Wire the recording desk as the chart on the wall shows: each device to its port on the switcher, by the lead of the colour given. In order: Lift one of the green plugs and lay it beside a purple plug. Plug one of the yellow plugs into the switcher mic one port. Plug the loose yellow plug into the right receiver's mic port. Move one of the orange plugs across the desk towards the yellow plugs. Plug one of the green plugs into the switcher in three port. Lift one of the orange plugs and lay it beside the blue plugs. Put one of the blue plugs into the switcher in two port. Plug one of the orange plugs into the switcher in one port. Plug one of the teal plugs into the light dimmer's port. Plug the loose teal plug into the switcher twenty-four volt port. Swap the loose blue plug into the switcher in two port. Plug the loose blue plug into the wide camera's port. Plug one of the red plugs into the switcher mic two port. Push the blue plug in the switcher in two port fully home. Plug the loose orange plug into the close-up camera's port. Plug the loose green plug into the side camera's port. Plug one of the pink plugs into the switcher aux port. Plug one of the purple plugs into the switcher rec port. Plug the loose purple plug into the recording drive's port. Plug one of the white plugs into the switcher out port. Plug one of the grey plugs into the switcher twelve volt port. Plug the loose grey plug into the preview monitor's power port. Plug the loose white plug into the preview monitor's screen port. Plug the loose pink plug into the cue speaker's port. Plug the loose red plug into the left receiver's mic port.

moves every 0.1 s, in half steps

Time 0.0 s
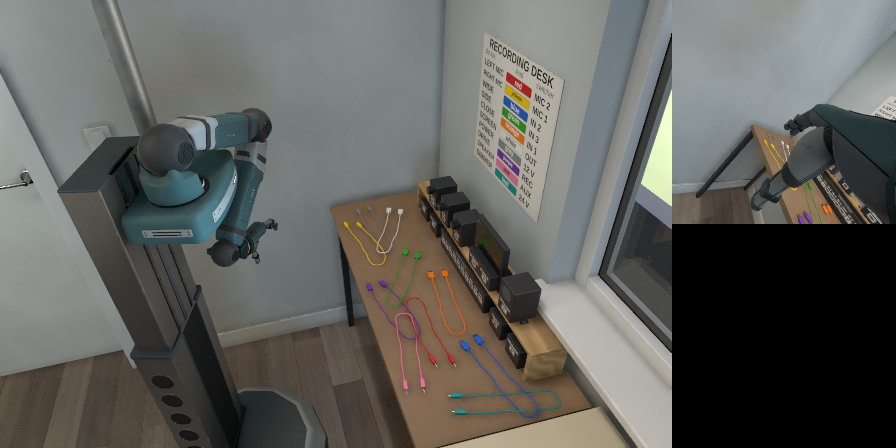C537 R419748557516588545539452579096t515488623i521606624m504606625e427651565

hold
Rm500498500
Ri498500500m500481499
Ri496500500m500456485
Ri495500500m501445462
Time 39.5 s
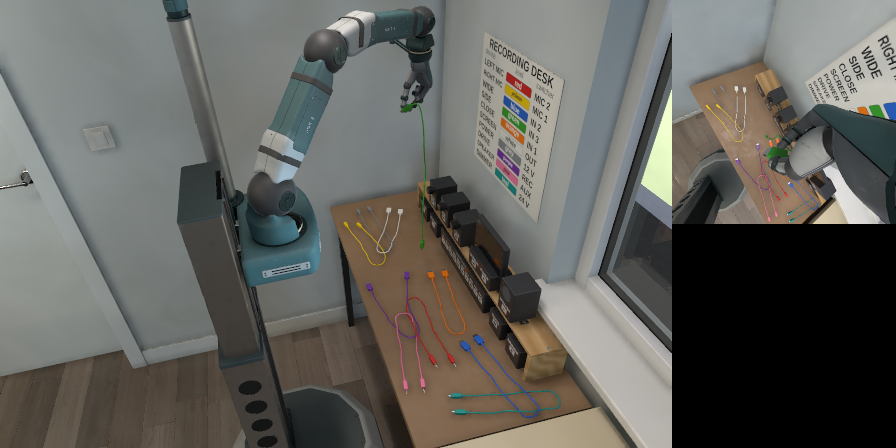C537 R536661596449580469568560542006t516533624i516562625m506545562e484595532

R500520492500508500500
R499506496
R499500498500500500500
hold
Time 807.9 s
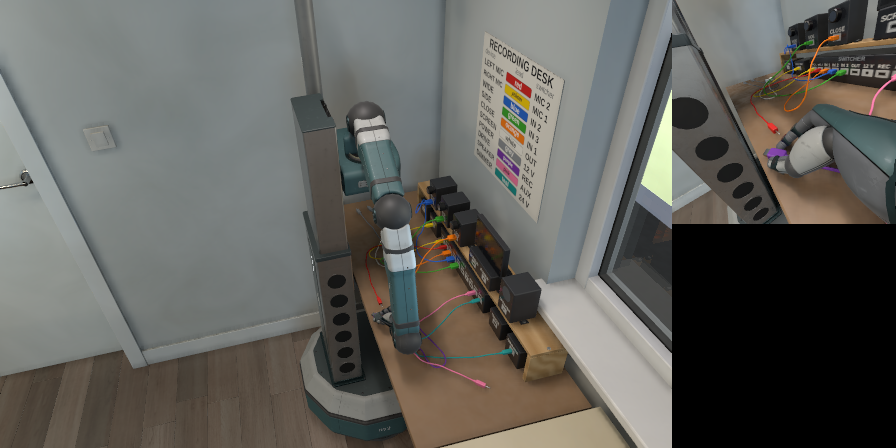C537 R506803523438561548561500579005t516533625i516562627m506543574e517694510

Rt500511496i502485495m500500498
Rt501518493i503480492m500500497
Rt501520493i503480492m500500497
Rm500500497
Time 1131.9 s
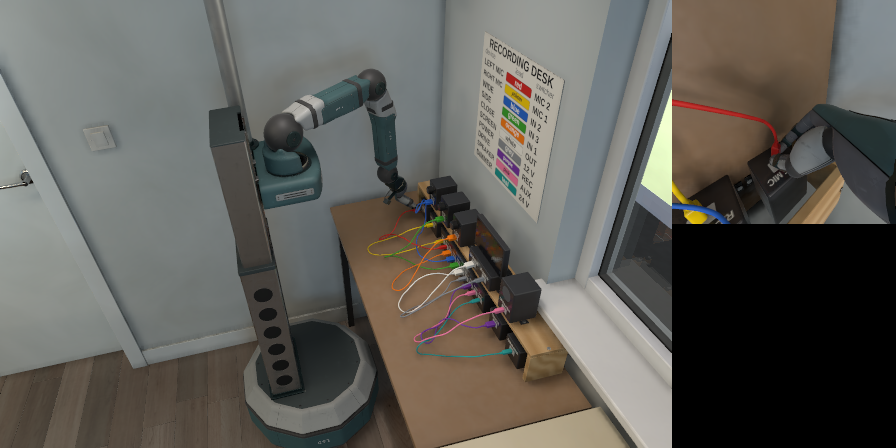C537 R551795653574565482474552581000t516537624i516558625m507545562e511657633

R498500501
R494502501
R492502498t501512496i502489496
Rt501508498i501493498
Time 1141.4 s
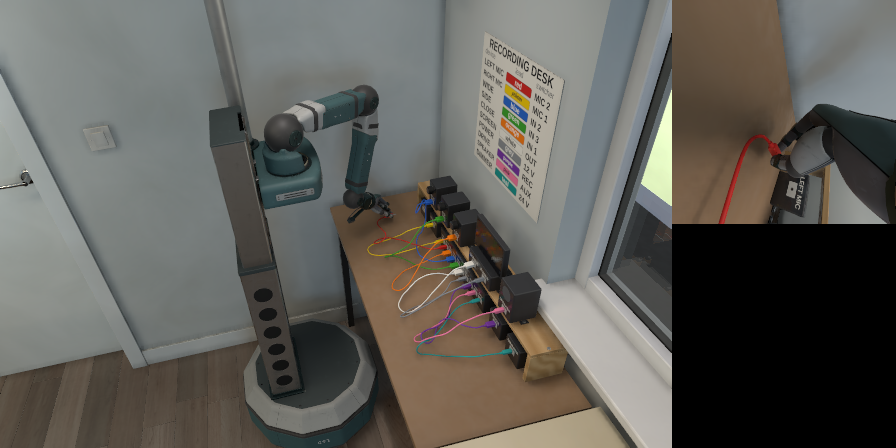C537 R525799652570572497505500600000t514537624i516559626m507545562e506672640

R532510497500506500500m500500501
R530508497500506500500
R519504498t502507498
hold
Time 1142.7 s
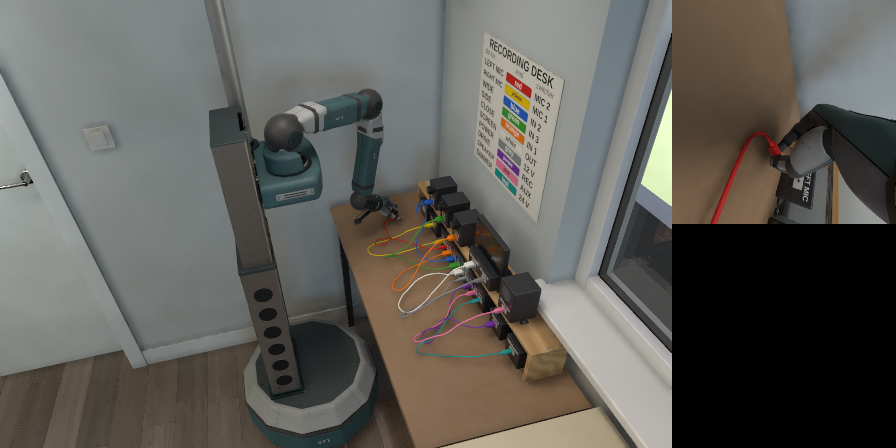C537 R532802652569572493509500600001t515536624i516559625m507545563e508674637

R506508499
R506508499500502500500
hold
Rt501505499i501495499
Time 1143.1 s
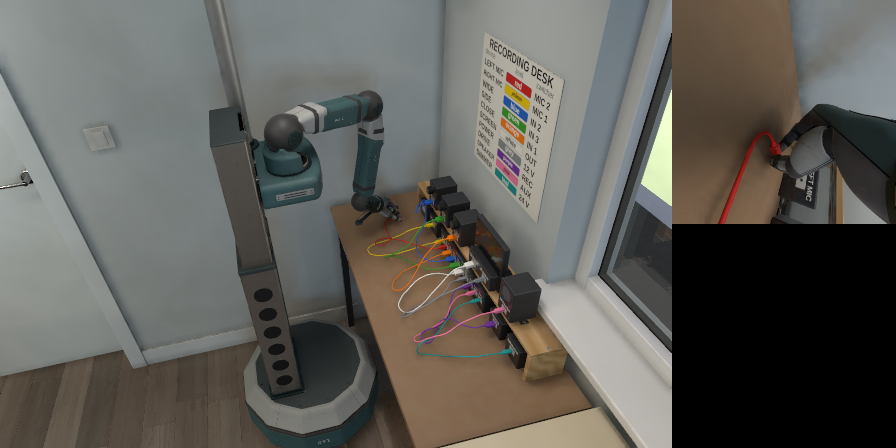C537 R533803652569572493510500600001t515536624i516559625m507545563e508676637

Rt500502500i500498500
Rt500499500i500501500
Rt500497500i500503500
hold
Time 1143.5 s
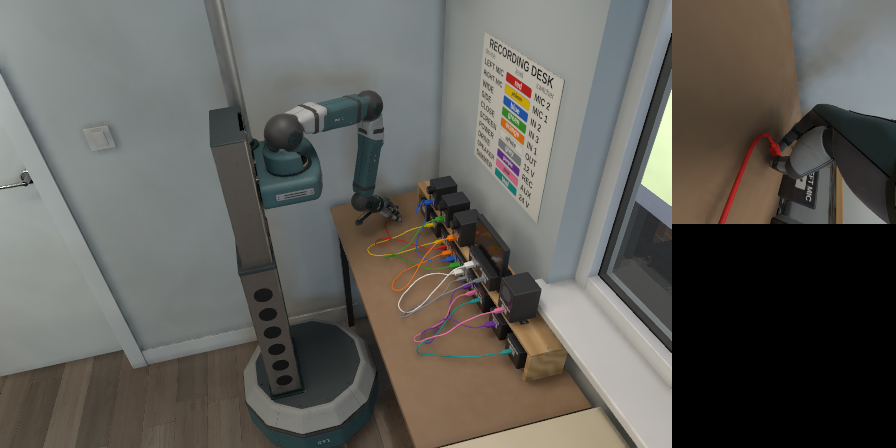C537 R533803652569572493510500600005t515534624i516561626m507545563e508676637

hold
hold
hold
hold
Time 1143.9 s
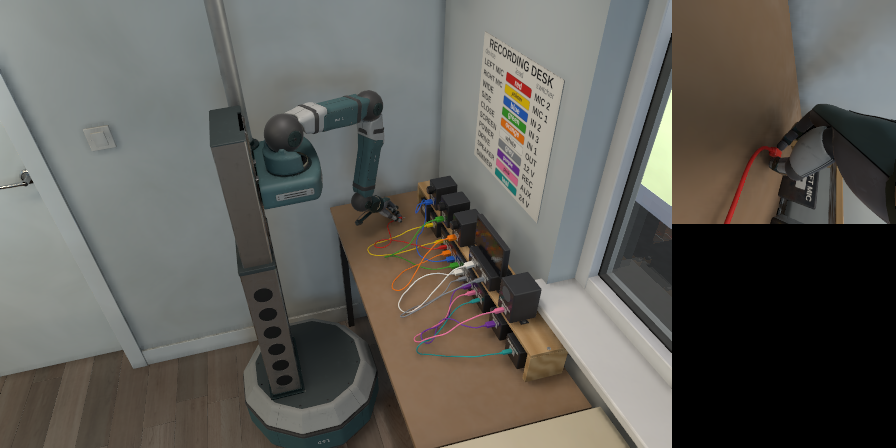C537 R533803652569572493510500600006t515533624i516562626m507545563e508676637

R496502499500498498500
R490502500499496494500i499500499
R486502499499494494500
R488502499499494494500
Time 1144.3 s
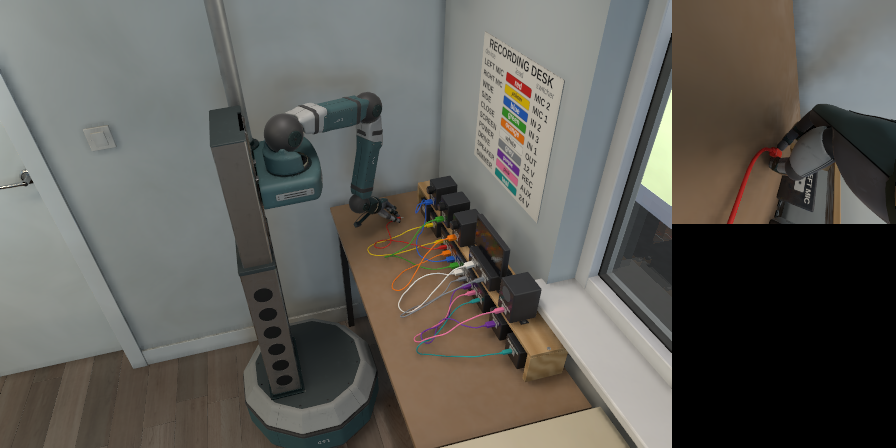C537 R531804652572570495507500600006t515532624i515562625m507545563e508677637

R488500499499494494500
R488500499499494494500
hold
Rt501500499
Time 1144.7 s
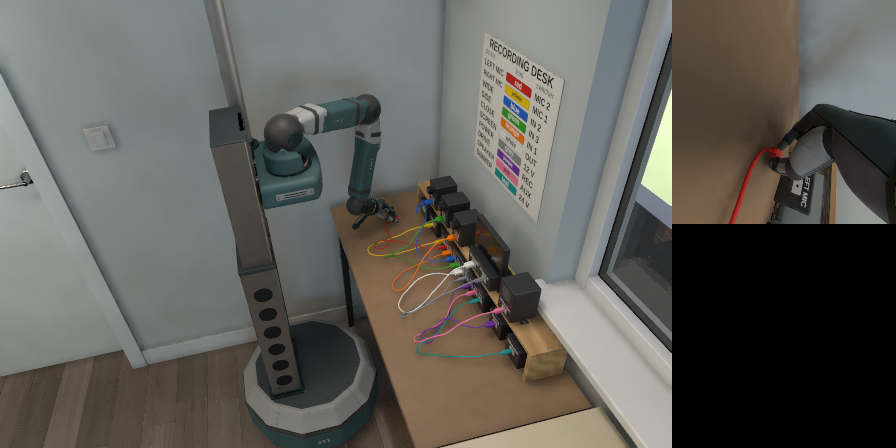C537 R530803652574567497504500600006t515532624i515562625m507545563e507679638

hold
hold
R498500500t500499500i500501500m499499511
Rt500503500i500496499m499498510
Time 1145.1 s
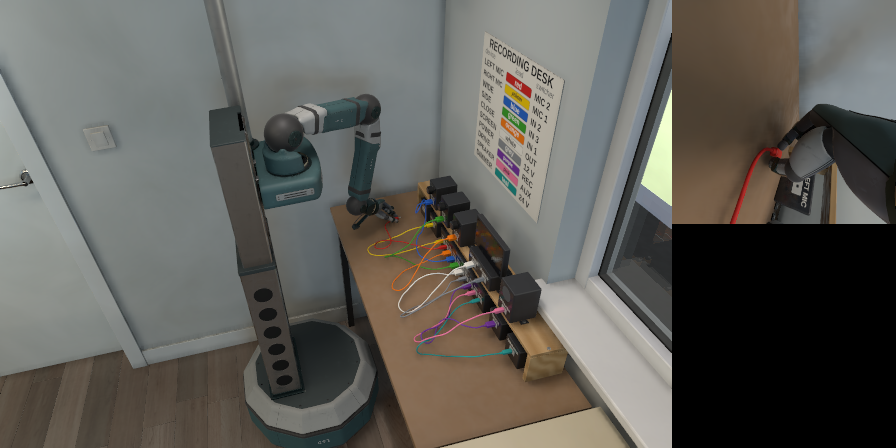C537 R529804652574567497504500600006t515532623i515563625m506543569e506679638

Rt501508499i502491498m500499505
Rt501513497i502486496m500500497
Rt501510497i502490497m500500497
Rt501507498i501494498m500500497
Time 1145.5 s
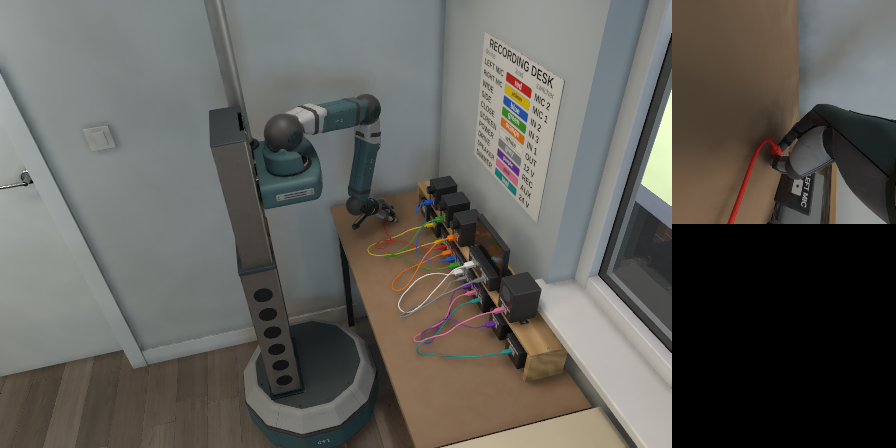C537 R529804652574567497504500600000t516536623i516559624m506543569e506679638

Rt500506498m500500497
Rt501511497i501490497
Rt501512496i501489496m500500497
Ri502488496m500500497
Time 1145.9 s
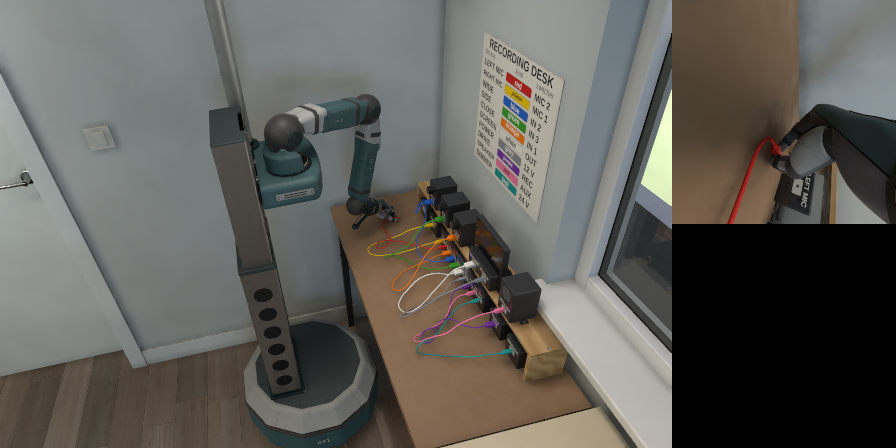C537 R529804652574567497504500600000t516536623i516559624m506543566e506679638

Rt501512496i502487496
Rm500501498
hold
hold
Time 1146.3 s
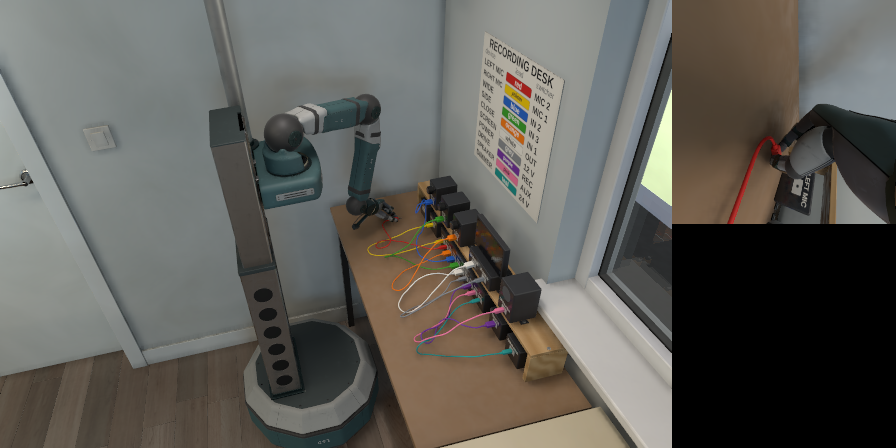C537 R529803652574567497504500600000t516536623i516559625m506544563e506679638

R504498499502506511500t501511497i502489496m500501499
R508498500503514521500t500508498i501491497
R510498500502516525500t500506498i501493497
R510498500502518525500t500505498i501494498
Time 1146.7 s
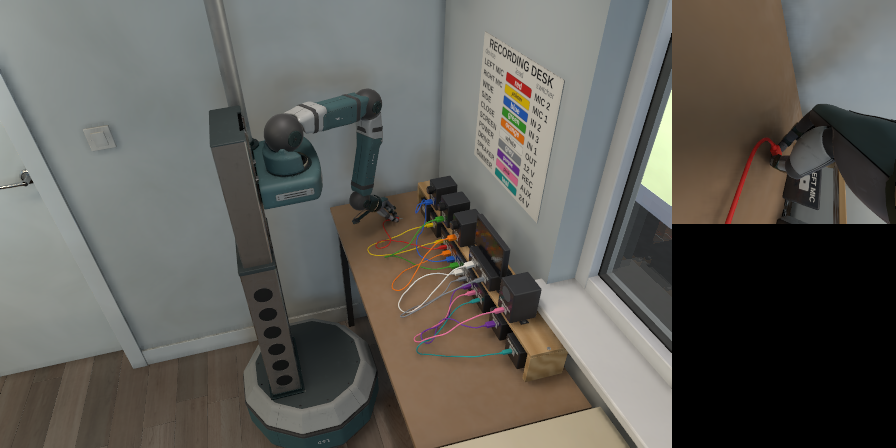C537 R530803652564577492513500599002t515536624i516559625m506545562e508674638

R512498501504520526500t501505499i501495499
R510498500505518524500t501504499i501496499m500500501
R506500499503512515500
Rt500503499i500497499
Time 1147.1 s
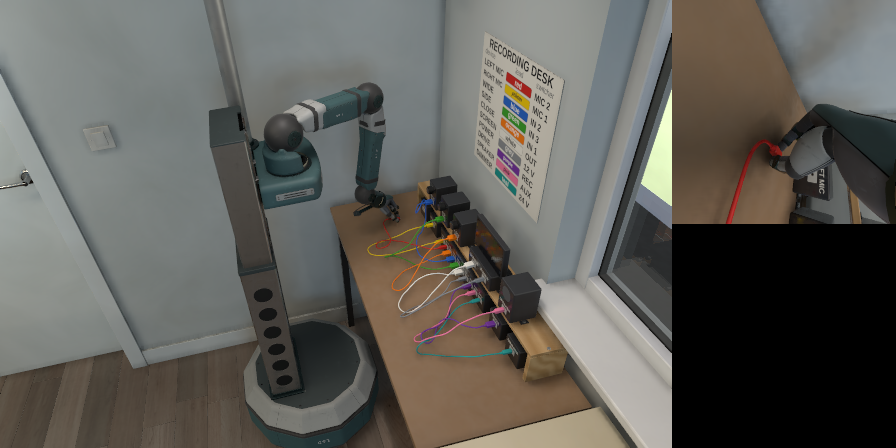C537 R531803652551585488524500597002t515535624i516559625m507545563e509669637

Rt500501500i500499500
Rt500499500i500501500m500500499
Rt500497500i500503500
Rt500495500i499505500
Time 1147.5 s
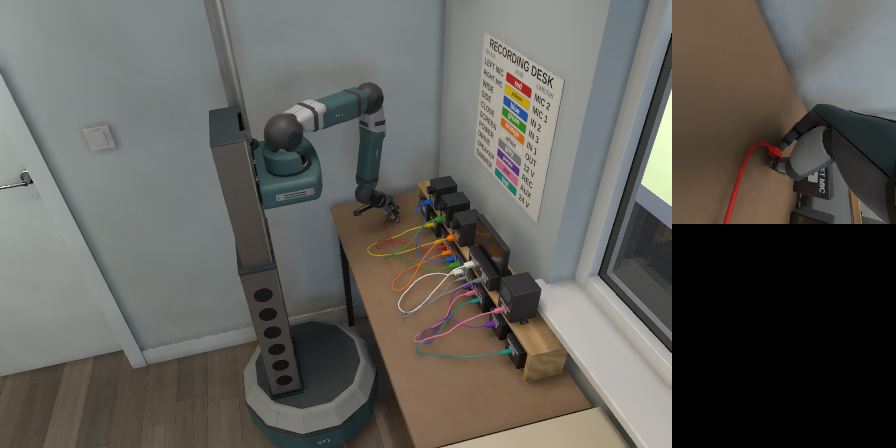C537 R531803651551585487524500597005t515533624i516560625m507545562e509669636

Rt500493500i499508500m500498503
Rt501493500i499509501m500499507
Rt501493500i500508501m500497506
R500500500m500500507
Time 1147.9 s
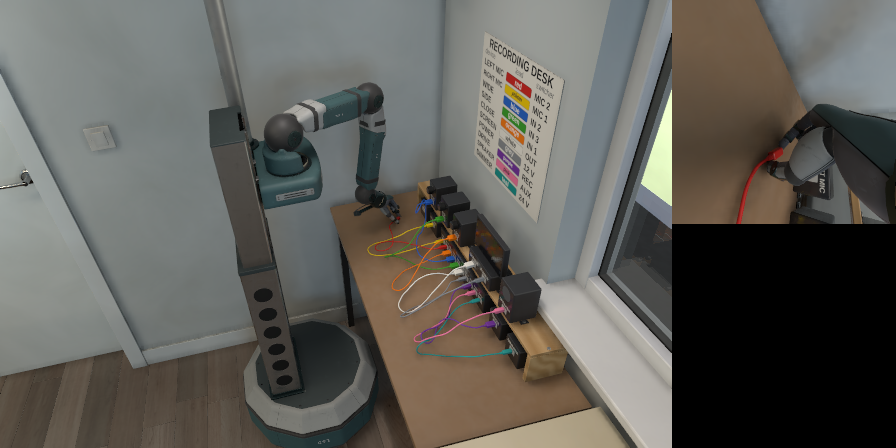C537 R531803651551585487524500597016t515525624i515568625m507542569e509669636

R498488500499496498500t501497501i500504501
R496478501499494494500t500503500i500499500m500501504
R489480502500488484500t500506500i500494499m500501500
R485490501498482475500t500507499m500500497
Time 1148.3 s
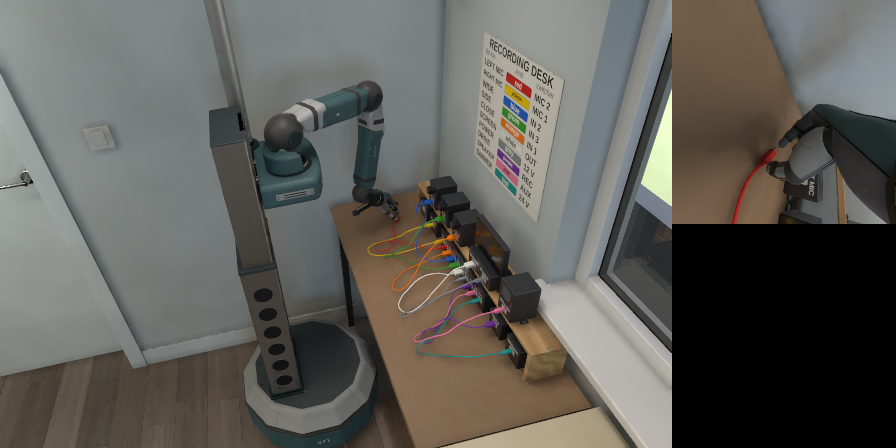C537 R530800652559580491517499598013t515527624i515567625m507544572e508668637

R484496498496478472500t500501500i500498500m500500502
R484496500497478470500t500498500i500501500m500500502
R484496500497480468500
R484496500497482470500i500501500m499500501
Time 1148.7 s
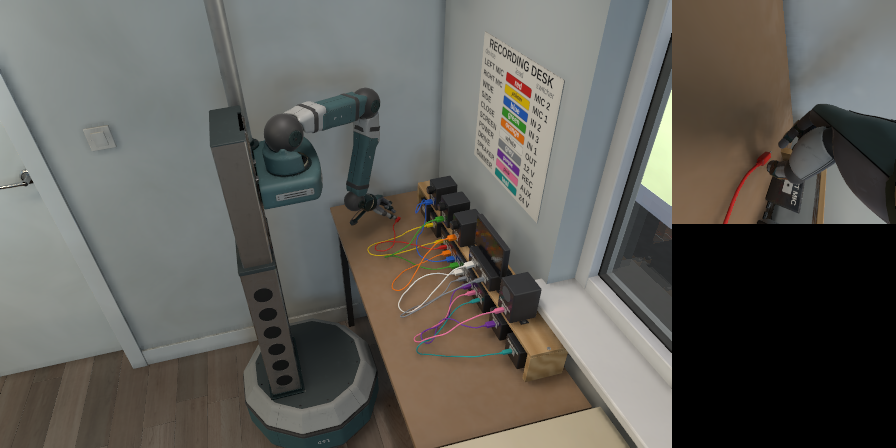C537 R527798652575566499502499600014t515527624i515567625m507543573e506674639

R492498500498488481500
hold
R500500500
hold
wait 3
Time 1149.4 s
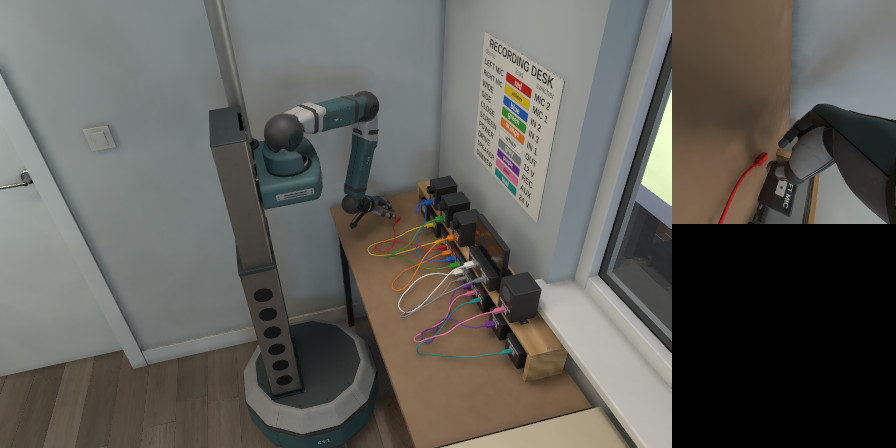C537 R527798652579561501498500600014t515527624i516567625m506543574e505677640

R505504497500502500500t500491500i500509500
R512508495500504500500
R516508494500504500500
R516508494500504500500
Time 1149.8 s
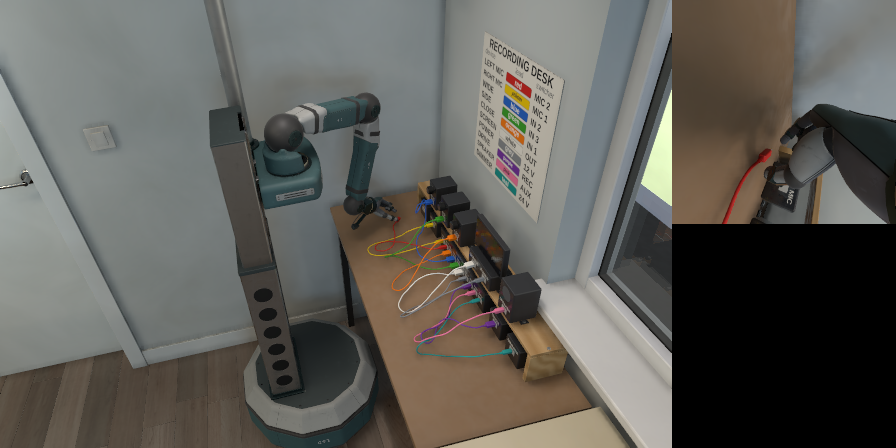C537 R529799651579561500501500600027t515518624i516576625m506543574e506678638

hold
hold
hold
R500500500
R502506500
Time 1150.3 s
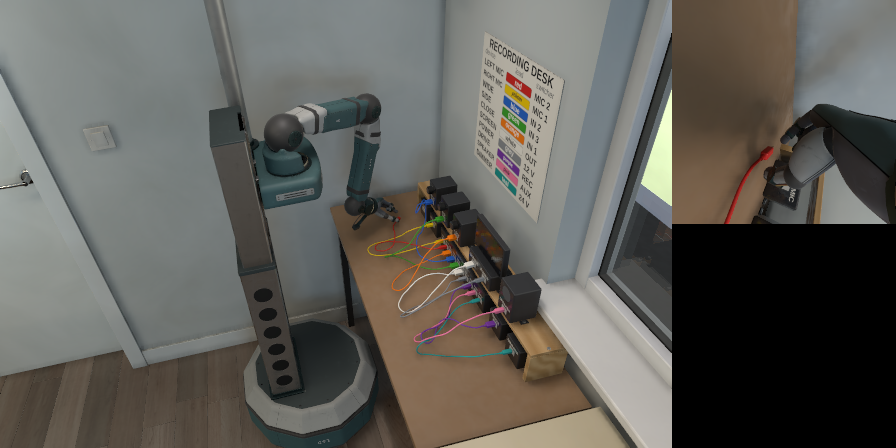C537 R530800651579561499501500600027t515518624i516576625m506543574e507679638

R502510499
R502512499
R502514499
R502514499500502500500
